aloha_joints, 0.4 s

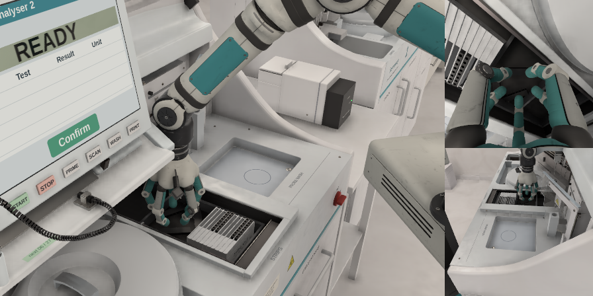R joints -58 57 83 1 39 29, 376 524 51, -1 1 -100, 88 48 0, 51, tips 0 -33 146, 32 -11 147, 20 27 146, -19 27 147, -32 -10 147. Torso joints 878. Camera -553 695 792, 82 -24 -52, -26 -96 4
[-1.020, 0.995, 1.450, 0.023, 0.688, 0.502, 0.32, 0.000, -0.033, 0.146, 0.032, -0.011, 0.147, 0.020, 0.027, 0.146, -0.019, 0.027, 0.147, -0.032, -0.010, 0.147, 0.878]

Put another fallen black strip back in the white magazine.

[-1.021, 1.002, 1.446, 0.023, 0.685, 0.529, 0.32, 0.000, -0.033, 0.146, 0.032, -0.011, 0.146, 0.020, 0.027, 0.146, -0.019, 0.027, 0.146, -0.032, -0.010, 0.147, 0.878]
